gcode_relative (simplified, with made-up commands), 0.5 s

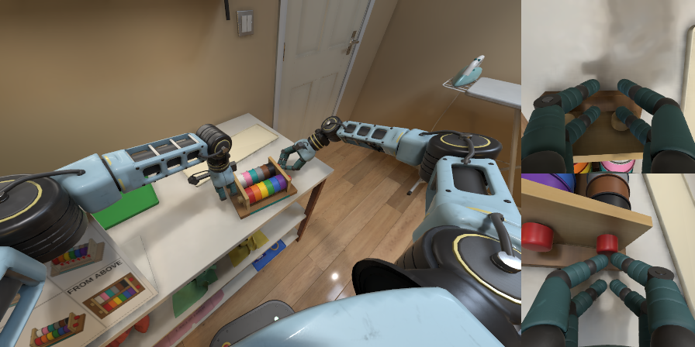R 536 -325 823, 24 66 -71, 93 6 37, 1, tips 17 -7 130, 19 10 131, -19 9 131, -19 -9 131. L 500 -73 833, 7 1 -100, 99 8 7, 19, tips 19 18 131, 19 -17 131, -19 -17 131, -19 17 131. Base. Camera 125 -36 1311, 62 -28 -74, -41 -91 0

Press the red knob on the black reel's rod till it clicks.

T1 G91 G1 X-0.3 Y3.5 Z0.1 A0.1 B-0.1 C-0.1 S5.4
T1 M100 (thumb) 0.5 -3.4 1.6
T1 M100 (index) 0.0 -1.0 0.3
T2 G91 G1 X-0.3 Y-4.7 Z-0.5 A0.0 B0.0 C0.0 S18.4
M100 (base) -0.2 -0.1 0.0
